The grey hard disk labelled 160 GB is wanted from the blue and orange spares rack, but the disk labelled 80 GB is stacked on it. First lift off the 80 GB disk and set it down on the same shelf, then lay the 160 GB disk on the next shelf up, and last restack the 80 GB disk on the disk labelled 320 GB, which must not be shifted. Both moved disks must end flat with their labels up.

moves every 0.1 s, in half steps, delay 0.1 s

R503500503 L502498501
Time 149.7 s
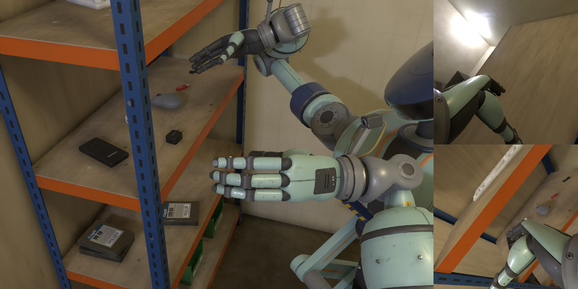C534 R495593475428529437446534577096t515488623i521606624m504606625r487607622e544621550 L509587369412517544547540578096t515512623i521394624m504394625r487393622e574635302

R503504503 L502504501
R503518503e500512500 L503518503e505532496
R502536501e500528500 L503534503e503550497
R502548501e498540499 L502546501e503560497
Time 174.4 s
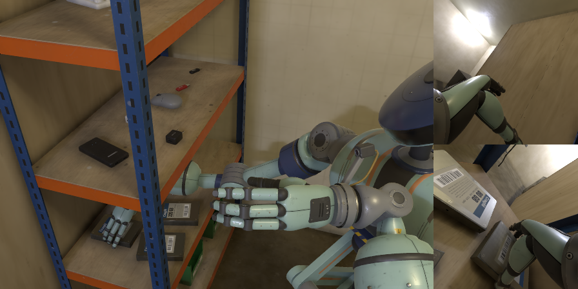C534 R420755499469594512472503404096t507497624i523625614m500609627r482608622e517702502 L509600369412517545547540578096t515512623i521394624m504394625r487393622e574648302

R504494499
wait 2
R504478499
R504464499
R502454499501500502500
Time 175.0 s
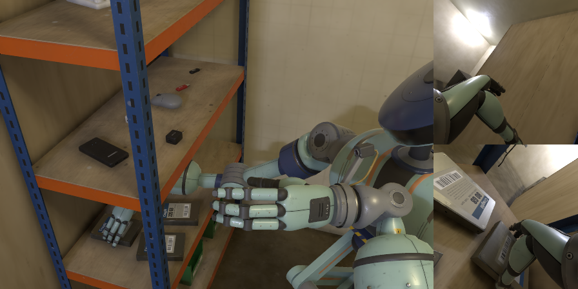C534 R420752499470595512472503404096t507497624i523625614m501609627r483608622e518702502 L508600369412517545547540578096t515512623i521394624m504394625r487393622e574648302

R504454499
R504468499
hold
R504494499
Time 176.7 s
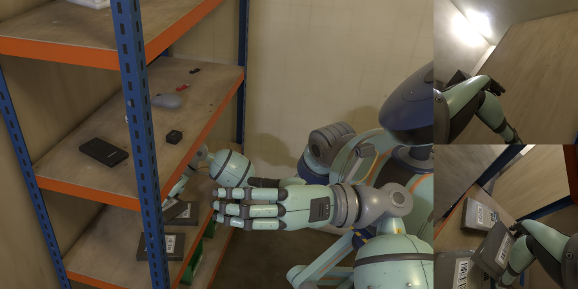C534 R460738513470593519435494424096t506497624i523625614m501609627r483608622e560724507 L508600369412517545547540578096t515512623i521394624m504394625r487393622e574648302

R599486549502520499500
R592476554502520499500
R589470559501522498500
R584462562501522498500
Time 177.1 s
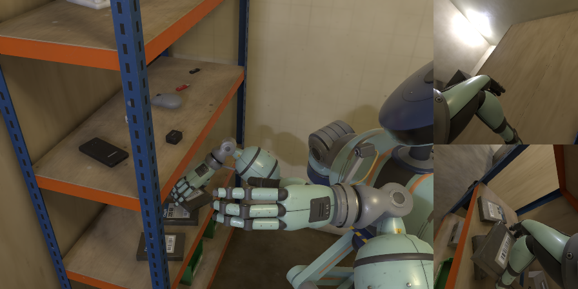C534 R481736524473593525424495435096t506497624i523625614m501609627r483608622e579726506 L508600369412517545547540578096t515512623i521394624m504394625r487393622e574648302

R582458565501522498500
R578454564499520498500
R576450565499522498500
R574446563501522498500
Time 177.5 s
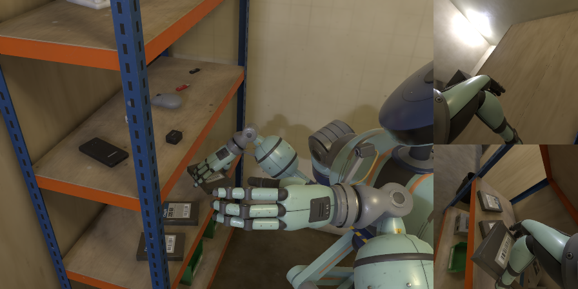C534 R499727538479593529414497448096t506497624i523625614m501609627r483608622e589725508 L509600369412517545547540578096t515512623i521394624m504394625r487393622e574648302

R574446563502522499500
R574442563502522499500
R572440564502522499500
R569438563502522499500
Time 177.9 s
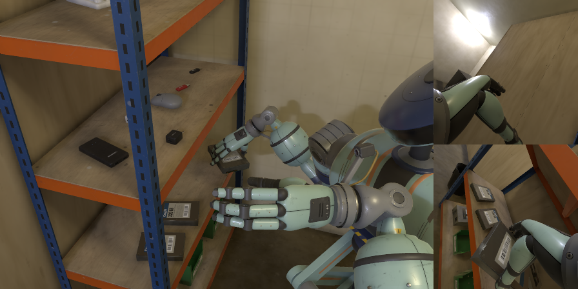C534 R515716552485593533407498463096t506497624i523625614m501609627r483608622e595721513 L509600369412517545547540578096t515512623i521394624m504394625r487393622e574648302

R567436563504524499500e537458547
R567434561504524499500e542452550
R564430560502522501500e542446548
R559424557502522501500e540442549
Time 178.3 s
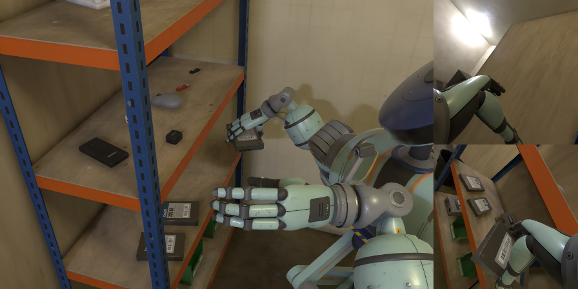C534 R529703565492593537402499480096t506497624i523625614m501609627r483608622e602713521 L509600369412517545547540578096t515512623i521394624m504394625r487393622e574648302

R554420555504522501500e525444549
R551414549502522501500
R543408545502522501500
R529402541502520501500
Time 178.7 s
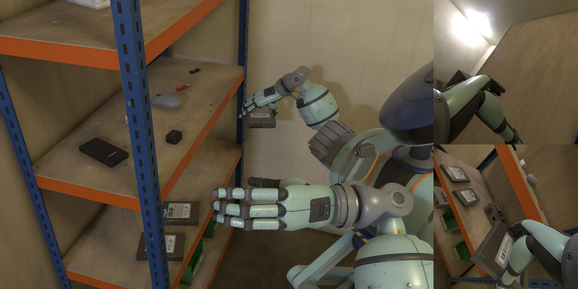C534 R541686577497592539400498496096t506497624i523625614m501609627r483608622e609702531 L509600369412517545547540578096t515512623i521394624m504394625r487393622e574648302

R517400535501516502500
R496406528501514504500
R478414525501512504500
R455426524499508504500
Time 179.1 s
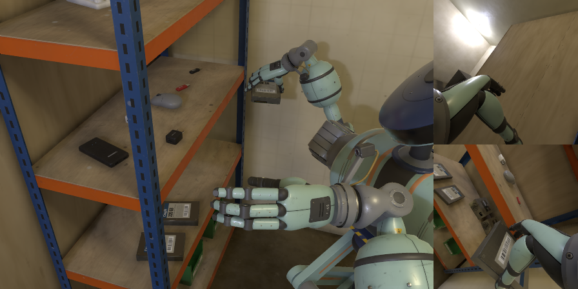C534 R545666585500592540401496509096t506497624i523625614m501609627r483608622e606688542 L509600369412517545547540578096t515512623i521394624m504394625r487393622e574648302

R436440522499506502500e428448545
R417456523499504502500e418454540
R404470523498502501500e419458531
R404486521498502499500e408472522
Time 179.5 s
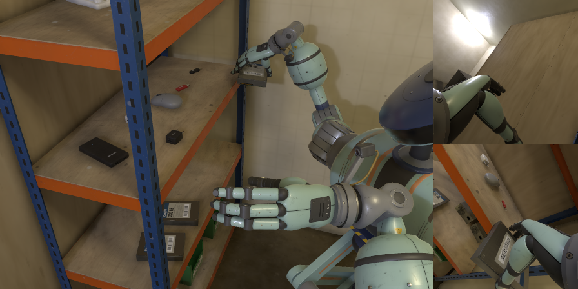C534 R531653590500592538401494514096t506497624i523625614m501609627r483608622e594677551 L509600369412517545547540578096t515512623i521394624m504394625r487393622e574648302

R409498517497502497500e414478514
R419504516496502495500e428476509
R429504513496502493500e437474507
R441510512496502493500e440480503
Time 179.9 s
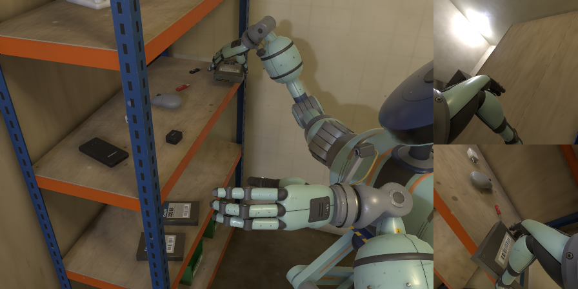C534 R511653594504594535401498516096t506497624i523625614m501609627r483608622e577671554 L508600369412517545547540578096t515512623i521394624m504394625r487393622e574648302

R453514510498500494500e449490499
R471522507499500496500e470500497
R486526502
R498522501
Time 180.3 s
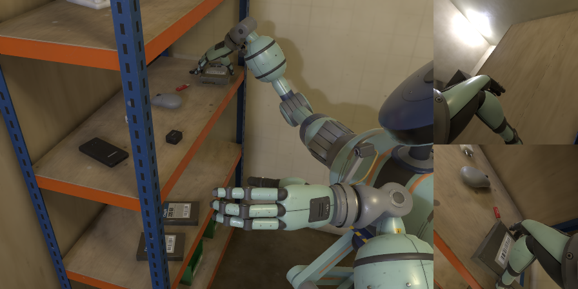C534 R501657596509594532401503517096t506497624i523625614m501609627r483608622e569669554 L508600369412517545547540578096t515512623i521394624m504394625r487393622e574648302

R500514500
R502506499500500500500
hold
hold
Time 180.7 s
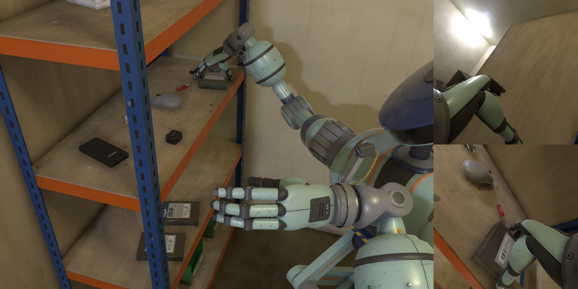C534 R500661596509594532402503517096t506497624i523625614m501609627r483608622e570672554 L508600369412517545547540578096t515512623i521394624m504394625r487393622e574648302

Rt508501501m500510498r499508497
Rt514482495m500515495r497514494
Rt513475492m500515495r497514494
R502500501t509477491m500512495r498514493
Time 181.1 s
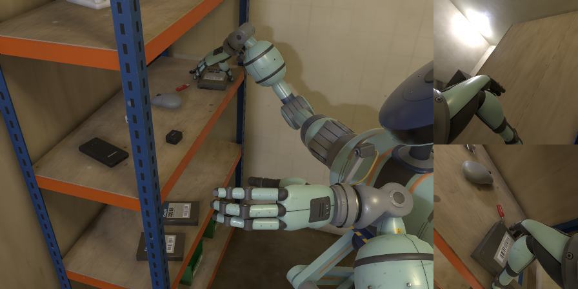C534 R500661596509594532402503517096t516489623i523625614m501619624r481618618e570671554 L509600369412517545547540578096t515512623i521394624m504394625r487393622e574648302

Rt499494497m502502499r502505497
Rt496504502m502497501r504500499
Rt495506503m502496501r505497501
Rm502497501
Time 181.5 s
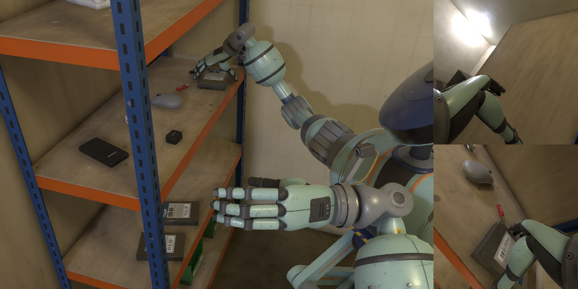C534 R500661596509594532402503517096t517477619i523625614m502623622r483624614e570672554 L509600369412517545547540578096t515512623i521394624m504394625r487393622e574648302

Rm501499500
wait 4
R501502504
hold
hold
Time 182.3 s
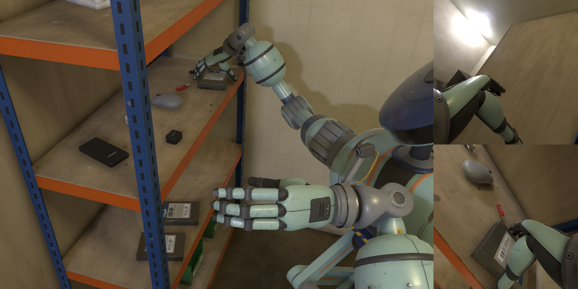C534 R500661597509594532402503517096t515480620i523625614m504622622r485624615e570672554 L509600369412517545547540578096t515512623i521394624m504394625r487393622e574648302

hold
R502478499
R504460499
R508454500501500502500
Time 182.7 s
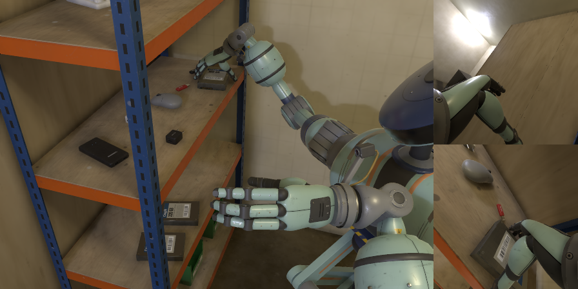C534 R500660597509594532402503517096t515480620i523625614m504622622r485624615e569671554 L509600369412517545547540578096t515512623i521394624m504394625r487393622e574648302

R513460500501500504500
R523476501503498510500
R535494500507496515500
R555506496508496520500
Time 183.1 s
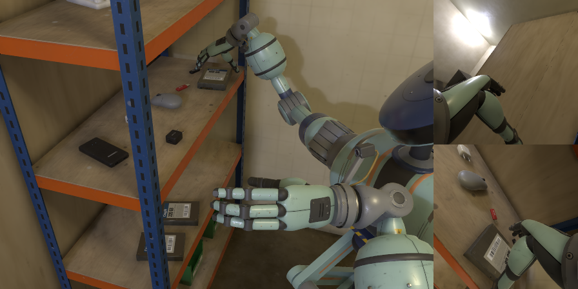C534 R502652596505594533401499517096t515480620i523625614m504622622r485624615e568669555 L509600369412517545547540578096t515512623i521394624m504394625r487393622e574648302

R570508489509496524500
R586506480508494525500
R596504473507494523500e548562473
R600512463505494517500e551556470
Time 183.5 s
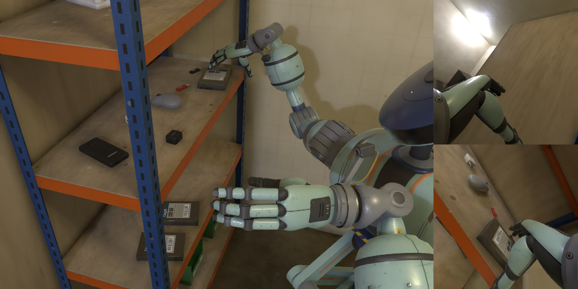C534 R516653594488591540402482512096t515480620i523625614m504622622r485624615e578682551 L509600369412517545547540578096t515512623i521394624m504394625r487393622e574648302

R594524459503494511500e574546467
R583542456500492506500e597540460
R572558455500492500500e589544450
R555574454499490496500e580544440
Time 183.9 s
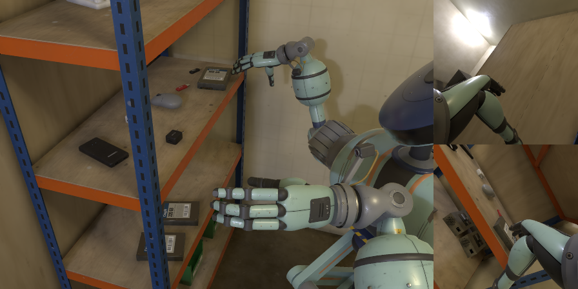C534 R535658585477588542404472507096t515480620i523625614m504622622r485624615e595694542 L509600369412517545547540578096t515512623i521394624m504394625r487393622e574648302

R534584454498490494500e558548436
R514592456499488490500
R495592457499486490500
R478592456497484489500
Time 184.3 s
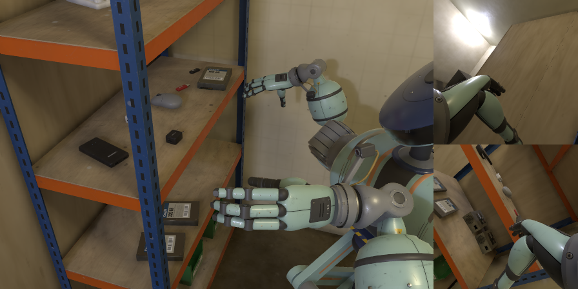C534 R543676575478589540403476499096t515480620i523625614m504622622r485624615e608705528 L509600369412517545547540578096t515512623i521394624m504394625r487393622e574648302

R468588455497482489500
R457582455497480489500
R450576452497476490500
R444572452498474492500
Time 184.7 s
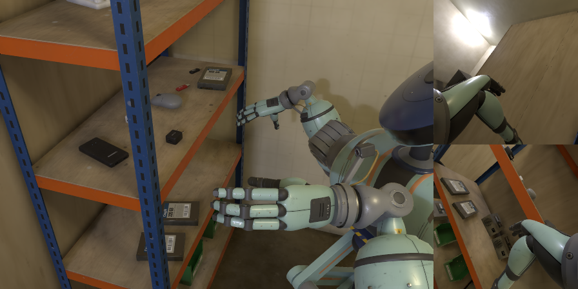C534 R536695564480591536402484487096t515480620i523625614m504622622r485624615e608713518 L509600369412517545547540578096t515512623i521394624m504394625r487393622e574648302

R439568452498474492500
R434566449498474492500
R434562449500474492500
R434560447500474494500
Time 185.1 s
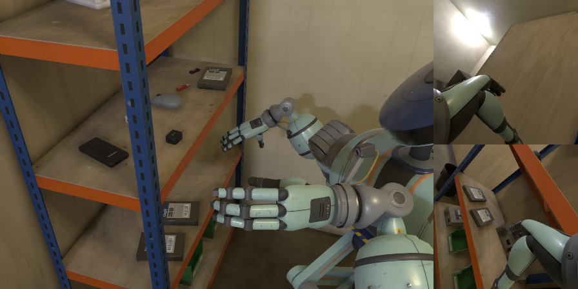C534 R522711553479593530406490468096t515480620i523625614m504622622r485624615e605718513 L509600369412517545547540578096t515512623i521394624m504394625r487393622e574648302

R433560445498474494500
R433558445499472496500
R433554445501472496500
R433552443501472496500
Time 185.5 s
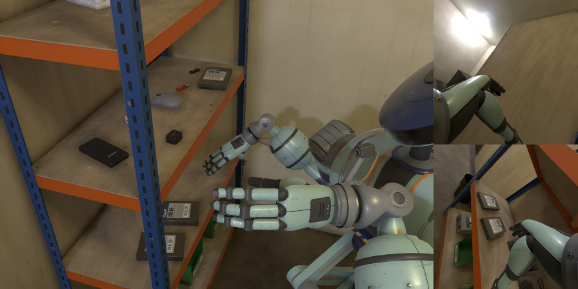C534 R507724541478594526414494450096t515480620i523625614m504622622r485624615e598721512 L509600369412517545547540578096t515512623i521394624m504394625r487393622e574648302

R431552439501470496500
R431550437501470496500
R430544436501468498500
R432536435501466498500
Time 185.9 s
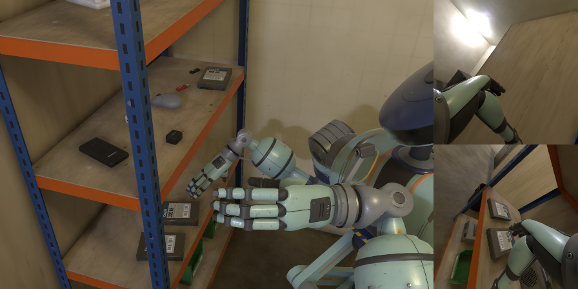C534 R492736527477595522427498432096t515480620i523625614m504622622r485624615e589722513 L509600369412517545547540578096t515512623i521394624m504394625r487393622e574648302

R433530431503464495500
R439516431503464495500
R443506430503464495500
R449502430501464496500
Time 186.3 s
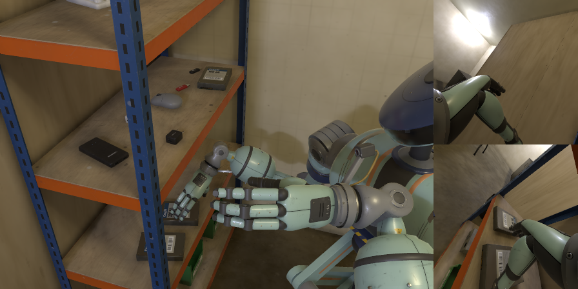C534 R477742512475595518447502415096t515480620i523625614m504622622r485624615e575722515 L509600369412517545547540578096t515512623i521394624m504394625r487393622e574648302

R454502432501464498500e421490495
R460504439500464500500
R464504444498468501500
R470502449498472501500
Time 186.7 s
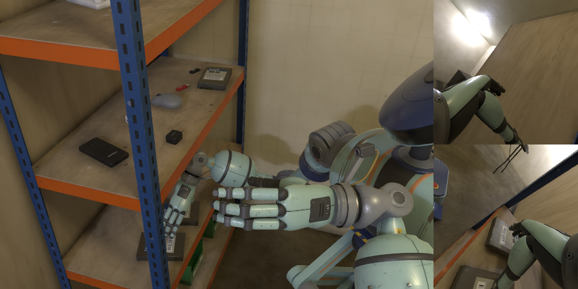C534 R467743497473596512472504404096t515480620i523625614m504622622r485624615e560719516 L509600369412517545547540578096t515512623i521394624m504394625r487393622e574648302

R475498453499474502500
R478496461499478502500
R481494466499482502500
R486492473501486502500
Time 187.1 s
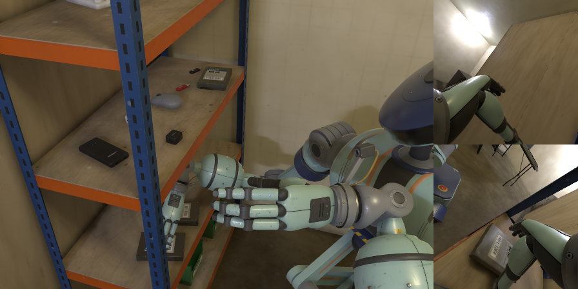C534 R461744487471595506492503400096t515480620i523625614m504622622r485624615e551717515 L509600369412517545547540578096t515512623i521394624m504394625r487393622e574648302

R490494482501490502500
R497496490
hold
R502498499
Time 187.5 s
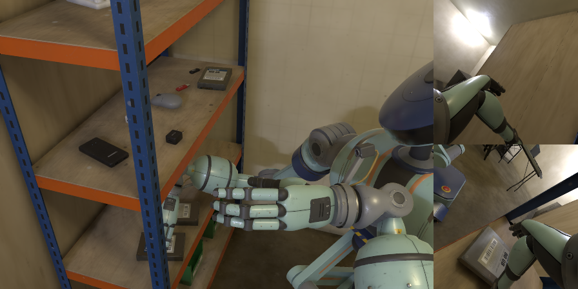C534 R458743482469595504500504400096t515480620i523625614m504622622r485624615e547716514 L509600369412517545547540578096t515512623i521394624m504394625r487393622e574648302

hold
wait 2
R504518501
R504536501
R504544501
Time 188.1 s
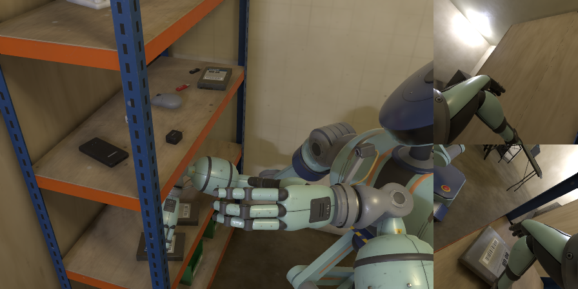C534 R458745482469595503499503400096t515480620i523625614m504622622r485624615e547716514 L509600369412517545547540578096t515512623i521394624m504394625r487393622e574648302

R502540499
R502534499
R502522501
R502510501
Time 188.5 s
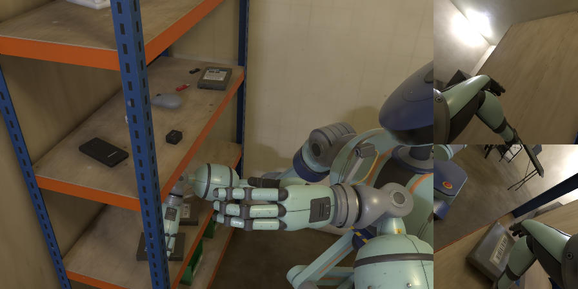C534 R458753482469595503499503400096t515480620i523625614m504622622r485624615e549718512 L509600369412517545547540578096t515512623i521394624m504394625r487393622e574648302

R502502501
hold
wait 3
R502496499e485502486
hold
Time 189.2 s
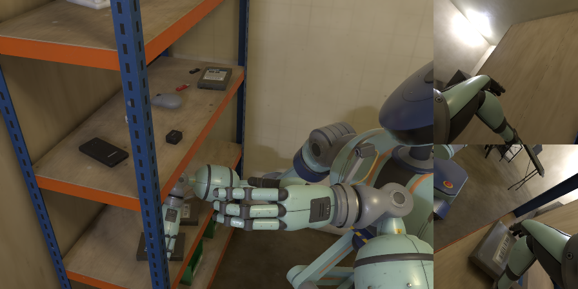C534 R459754482469595503499503400096t515480620i523625614m504622622r485624615e550718512 L509600369412517545547540578096t515512623i521394624m504394625r487393622e574648302

R501498498
hold
hold
hold
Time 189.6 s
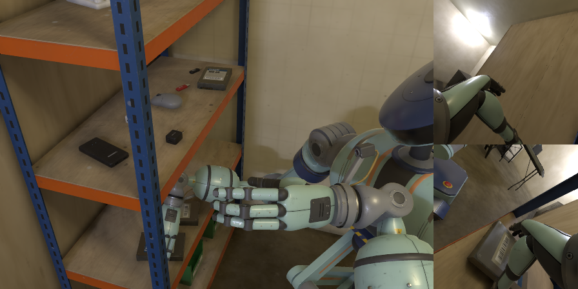C534 R458754482469595503499503400096t515480620i523625614m504622622r485624615e550719511 L509600369412517545547540578096t515512623i521394624m504394625r487393622e574648302

Rt500508503m500487504r502486506
Rt499516504m500485505r501486506
Rt497522505m499485504r500486506
Rt497523505m499485503r498485504
Rt497517503m499485502r499485504
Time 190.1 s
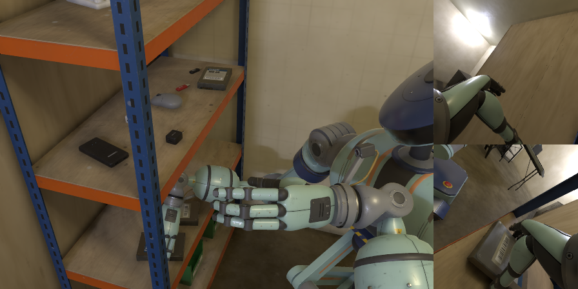C534 R458754482469595503499503400096t514493624i523625614m504608627r486610621e550719511 L509600369412517545547540578096t515512623i521394624m504394625r487393622e574648302

Rt502514503r499485503
Rt504515503m501485502r500485503
Rt501516503m501487501r500485503
Rt494518502
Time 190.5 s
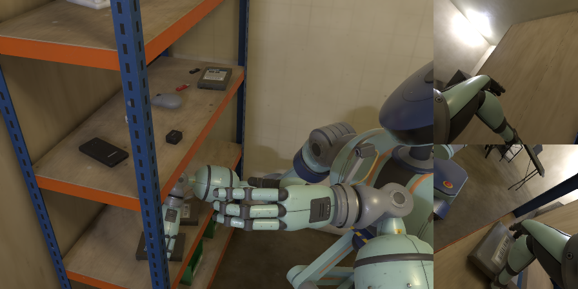C534 R458754482469595504500504400096t516493624i523625614m501606628r484604623e550719511 L509600369412517545547540578096t515512623i521394624m504394625r487393622e574648302

Rt486520502m502489501r501488502
hold
R501500502
R501496502
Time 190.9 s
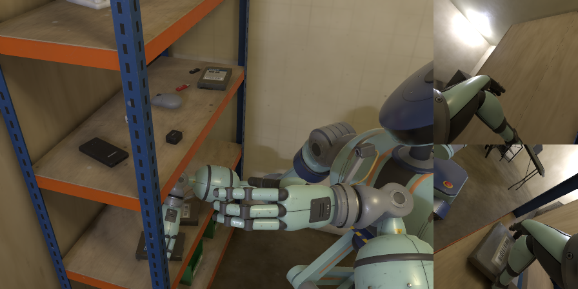C534 R459754482469595504499504400096t510491623i523625614m501605628r483603623e550719511 L509600369412517545547540578096t515512623i521394624m504394625r487393622e574648302

R502482499
R502466499
R500454500
R502456501t510510503
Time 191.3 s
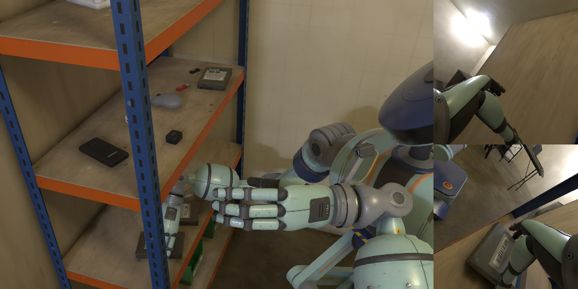C534 R458751482469595504499504400096t503498624i523625614m503602628r484599624e549718512 L508600369412517545547540578096t515512623i521394624m504394625r487393622e574648302

R502474501t508503501m500498500r500497500
hold
Rt500501500m500499500r500499500
hold
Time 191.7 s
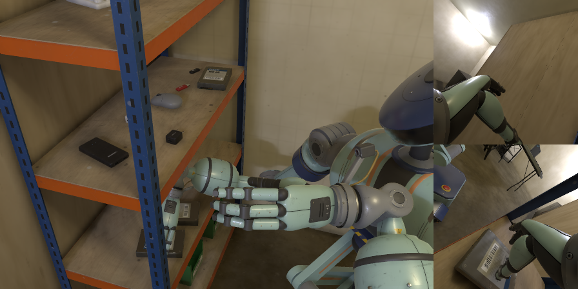C534 R458745482469595503499503400083t511511627i523625614m503594629r484590625e548717513 L509600369412517545547540578096t515512623i521394624m504394625r487393622e574648302

Rt504480497m501508497r503509497
Rt505469493m501515498r503515497
Rm501515498r502515497
R502498499m500515497r500515496
Rm500515496r499514495
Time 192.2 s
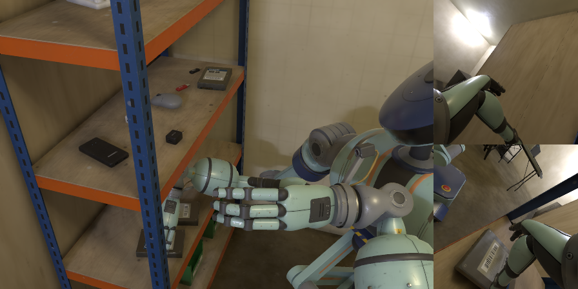C534 R458745482469595503499503400096t515485622i523625614m504607627r487604622e548717513 L509600369412517545547540578096t515512623i521394624m504394625r487393622e574648302

Rr499514494
Rm500506498r499510496
Rr499506497
hold
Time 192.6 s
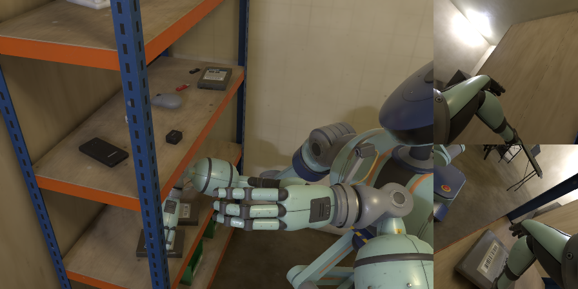C534 R458745482469595503499503400096t515480620i523625614m504621623r486621616e548717513 L509600369412517545547540578096t515512623i521394624m504394625r487393622e574648302

hold
R500510513r500501500
R496522522
R497530518498502501500
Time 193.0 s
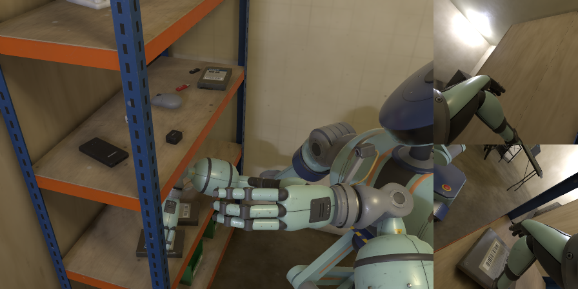C534 R458747483469595503499503400096t515480620i523625614m504622622r485624614e548717513 L509600369412517545547540578096t515512623i521394624m504394625r487393622e574648302

R500532508
R502528501500500500500
R502520499
R500510500
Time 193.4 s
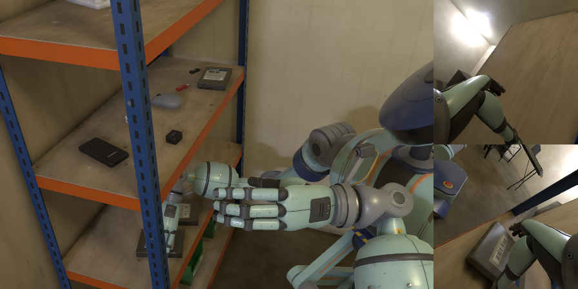C534 R458753485469595503499503400096t515480620i523625614m504622622r485624615e549718513 L509600369412517545547540578096t515512623i521394624m504394625r487393622e574648302

R502504501
hold
hold
Rt500506503m500491503r501493503
Rt499517504m500485505r502486506
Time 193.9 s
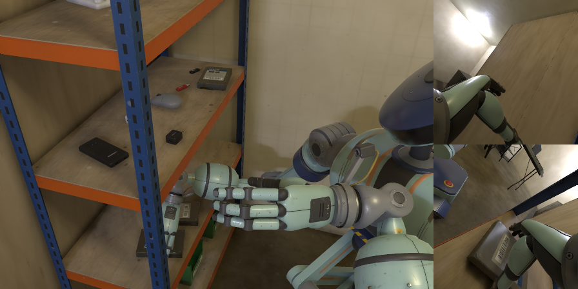C534 R458754485469595503499503400096t515480620i523625614m504621623r485624615e549718513 L509600369412517545547540578096t515512623i521394624m504394625r487393622e574648302

Rt498523505m499485504r501486506
Rt498529504m499485503r498485505
Rt497526503m499485502r498485504
Rt504524503r498485503
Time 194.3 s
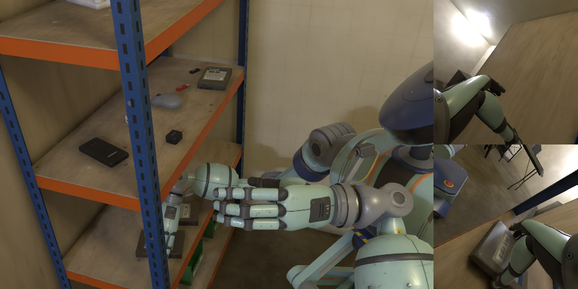C534 R458754485469595503499503400096t514497624i523625614m503609627r485609621e549718513 L509600369412517545547540578096t515512623i521394624m504394625r487393622e574648302

Rt506522503m500484502r498485503
Rt504523503m501485502r499485503
Rt495524502r500485503
Rt487525501m503487502
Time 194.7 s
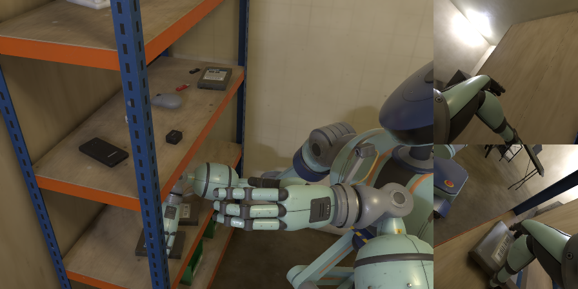C534 R458754485469595504499504400096t518496625i523625614m501608627r483605622e549718513 L509600369412517545547540578096t515512623i521394624m504394625r487393622e574648302

Rt482527500
hold
R500496500
R500480500
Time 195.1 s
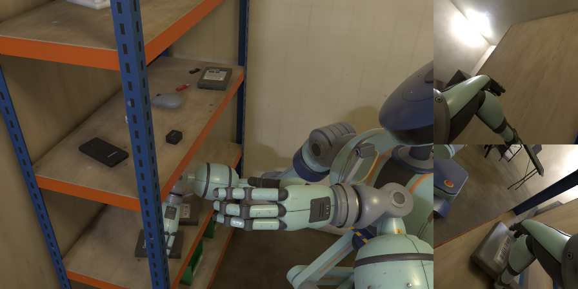C534 R458754485469595503499503400096t507496624i523625614m501609627r482608621e549718513 L509600369412517545547540578096t515512623i521394624m504394625r487393622e574648302

R502464499
R502452501e480494498
R502452501
R502468499
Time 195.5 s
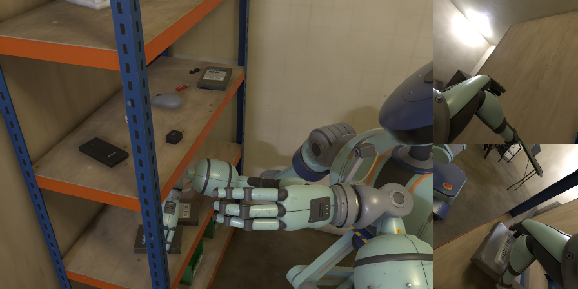C534 R458748485470595503499503400096t505496624i523625614m501609627r483608621e548717513 L509600369412517545547540578096t515512623i521394624m504394625r487393622e574648302

hold
hold
hold
R507488515
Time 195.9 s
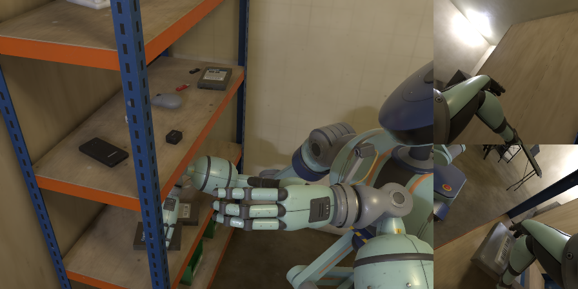C534 R458745485470595503499503400096t505496624i523625614m502609627r483608621e548716514 L508600369412517545547540578096t515512623i521394624m504394625r487393622e574648302

R511484530
R519486549
R524492564500502500500
R528496577
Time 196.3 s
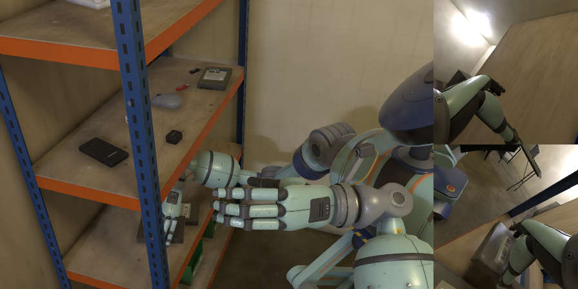C534 R460744493470595503499503400096t505496624i523625614m502609627r483608621e549715517 L508600369412517545547540578096t515512623i521394624m504394625r487393622e574648302

R529496583
R528496577501502502500
R525496570
R524496559
